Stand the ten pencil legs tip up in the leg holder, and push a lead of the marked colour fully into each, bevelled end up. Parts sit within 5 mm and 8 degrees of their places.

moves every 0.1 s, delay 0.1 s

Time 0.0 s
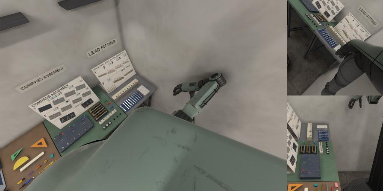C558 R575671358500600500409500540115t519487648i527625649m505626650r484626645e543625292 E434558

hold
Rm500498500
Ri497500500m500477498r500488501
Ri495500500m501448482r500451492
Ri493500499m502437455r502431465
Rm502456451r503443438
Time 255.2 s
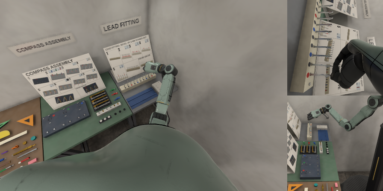C556 R508651424494564577402481509000t522549628i525562630m508553581r487550572e518643302 E514556

R500501499501500501500
R499500497507500502500
R500500496514500502500
R500501496517501502500
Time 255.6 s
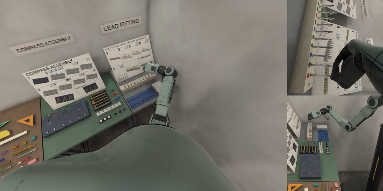C556 R508651424493558581403478507000t522549628i525562630m508553582r487550572e518644300 E514556

R500501496518501503500t501503499i501498500
R500501496518501503500i501497499m500500498r500500499
R501502497518501503500t501503498
R501502497518500503500
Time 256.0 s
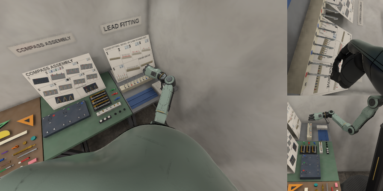C556 R508651422492534594404473502000t522549629i526562630m508553580r487550571e516650291 E514556

R501502497517501502500t501504498
R501502498510501501500
Ri500497499
R500501500
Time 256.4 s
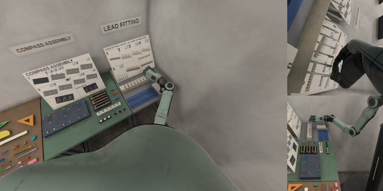C556 R509651422493516598404471498000t522549629i526562630m508553580r487550571e515652287 E514556

Rt500502499i500498500
Rm500500501
Ri500499499r500500501
Rm500500502
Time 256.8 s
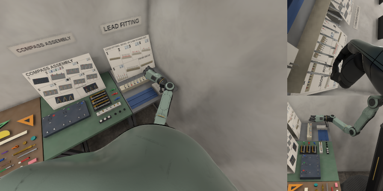C556 R509651422493516598404471497000t522549629i526561631m508553580r487550571e515652287 E514556

R499499500
Ri500498499
R498499499
hold
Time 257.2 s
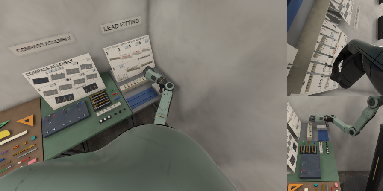C556 R508651422493516598404471497000t522549629i525562630m509553582r487550572e515652286 E514556

hold
R500500500
hold
Rt501503498r500499501
R500501500t501504498i501497498m500500501
R500502501r500500502
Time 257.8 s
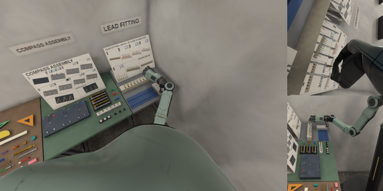C556 R508651421492516598404471497000t522549629i525562630m509553582r487550572e515652286 E514556

R501502501m500500502
R501502500
R500502500
R499502501t501503499i500497499
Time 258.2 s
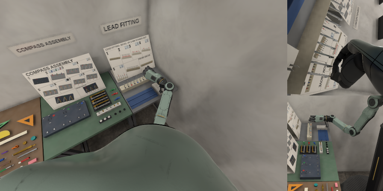C556 R508651422492516598404471497000t522549629i526562630m509553583r487550574e515652287 E514556

R499502501t500501500i500499500
Rt500499500i500501500
hold
Rt500499500i500501500
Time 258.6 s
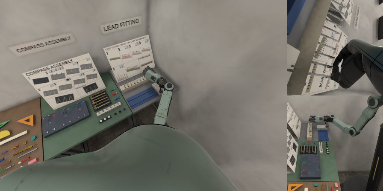C556 R508652422492516598404471497000t521549629i526562631m509553584r487550574e515652287 E514556

Rt500498500i500501500
Rt500496500i500503500
Rt500494500i499507500m500500501r500499502
Rt501496500m500500504r500499503
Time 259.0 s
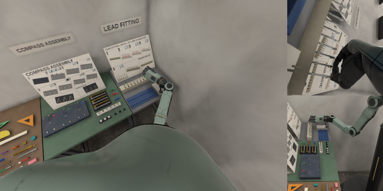C556 R508652422492516598404471497000t521546629i526564630m509553584r487550574e515652287 E514556

Ri499504500m499500504r500499504
Rm499500504
Rr500500502
hold
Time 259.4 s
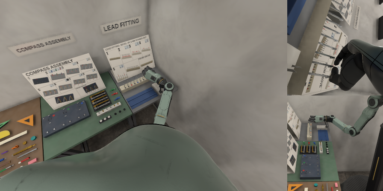C556 R508652422492516598404471497000t522543629i524570630m508553588r487548578e515652287 E514556

R500498500
R500495500r500500501
R500493500
R500492500
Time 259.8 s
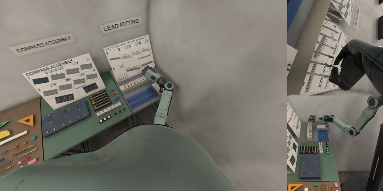C556 R508650422493516598404471497000t522542629i524571631m508553589r487549580e515652287 E514556

R500493500
R500496500
hold
hold
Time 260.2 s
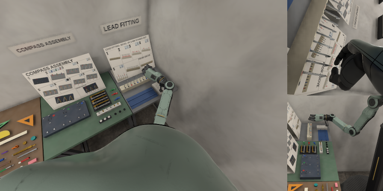C556 R508648422492516598404471497000t522542629i524571631m508553589r487549580e515652287 E514556

R500499500497500501500t500502500i500498500
R500499500492500502500t500505500i500495500
R500497501484499502500
R500496501478499503500t500504500i501495500
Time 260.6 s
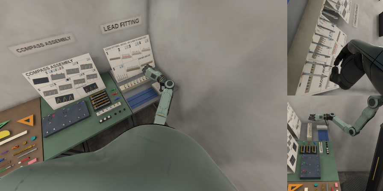C556 R508648422492525597405469500000t522546629i524568631m508553589r487549580e515652287 E514556

R501496502475500504500t500504500i501495500
R501497502473500504500t501503498i501496498r500500499
R501497502472499504500t502512493i502488493m500500497r500500497
R501497502471499504500t503520487i504481487m500500496r500500496
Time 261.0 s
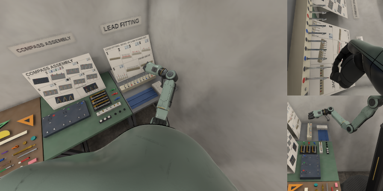C556 R508648422489558580407466512000t523549629i525564630m508553589r487549579e518647296 E514556

R501497503470499504500t503522486i504480486m500500496r500500496
R501497503469499504500m500500496r500500497
R501497503470499504500t504522485m500500496r500500497
R500498503472500504500i504480486m500500496r500500497
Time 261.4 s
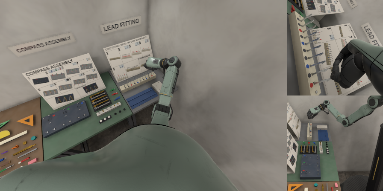C556 R508648422483587547409469526000t522550628i525562630m508553583r487549574e522634312 E514556

R500498503475500504500m500500496r500501497
R501498503478499503500m500500496r500501497
R501500502482499502500m500500497r500501497
R500504502489500501500m500501497r500501497
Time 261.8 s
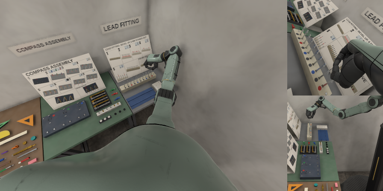C556 R508648421478597512410475535000t522550628i526562630m508553578r487550570e525617326 E514556

R499507502495501500500
Rr499501498
R499501501r499501499
hold
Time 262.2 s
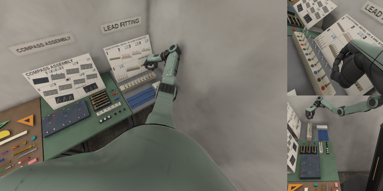C556 R508650422477597505410477538000t522550628i526562630m508554576r486551567e526610330 E514556

R500500500
R500500500
R500502500
R500503500
R500503500
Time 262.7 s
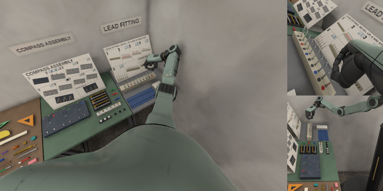C556 R508651422478597505410477537000t522550628i526562630m508554576r486551567e526610330 E514556

hold
R501502500
R501503500
R500505500
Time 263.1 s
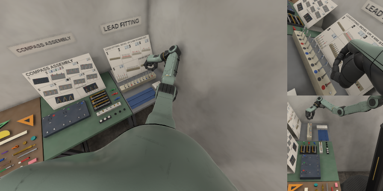C556 R508652422478597505410477537000t522550628i526562630m508554576r486551567e526610330 E514556

R500507500
R499508499
R498509499t504522486
R496509499
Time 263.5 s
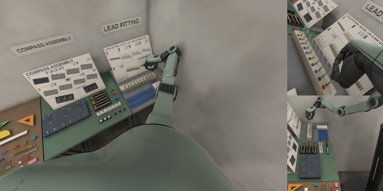C556 R508652422477597506410477537000t522550628i526562629m508554576r486551567e526610331 E514556

R496509498
R496509499
R496509499
hold
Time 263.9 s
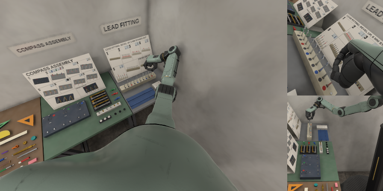C556 R507652422478597506410477537000t522550628i526562629m508554576r486551567e525611330 E514556

hold
hold
hold
R497509501
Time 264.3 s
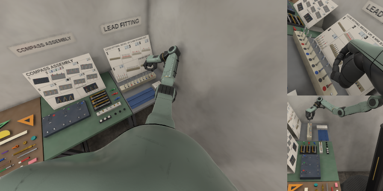C556 R507652422477597506410477537000t522550628i526562629m508554576r486551567e525612330 E514556

hold
hold
R497509501
R496509501
